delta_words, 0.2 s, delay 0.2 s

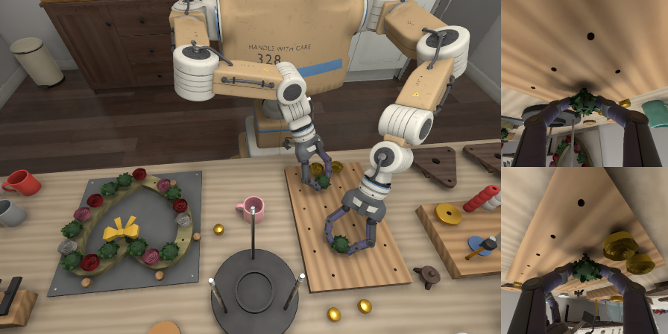R 196 601 416, 40 83 -39, 70 0 71, 30, tips 0 -21 145, 0 25 146. L 214 605 236, -32 83 -47, 83 0 -56, 30, tips 0 23 145, 0 -24 146. Base. Camera 655, -1 79 62, 100 1 0

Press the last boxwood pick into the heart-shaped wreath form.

R left 29 up 62 away 6 cw 3 close 15t500529486i500456476 L left 2 up 46 away 3 ccw 1 close 15t500471486i500544476 B500500500
